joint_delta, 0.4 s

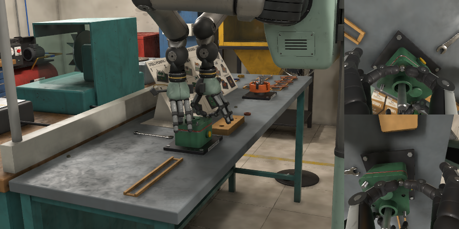R joints 93 26 -112 121 -71 -8 4, 395 -100 93, 0 -1 -100, -100 2 0, 9, tips 0 -15 129, 23 78 145, 0 11 130, -23 84 143. L joints 98 7 -117 99 -64 3 -54, 466 1 93, 1 0 -100, 58 -81 0, 9, tips 0 15 129, 23 -79 144, 0 -12 130, -23 -85 143. Torso joints 829. Base. Camera -183 1358 511, 43 -87 -25, -90 -44 -4

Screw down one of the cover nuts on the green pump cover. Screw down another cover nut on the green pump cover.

R506498493502507502369507t500496500i500504498m500503500r500504498 L484509521499481486629506t500502500i500487493m500496500r500491493 B500500500
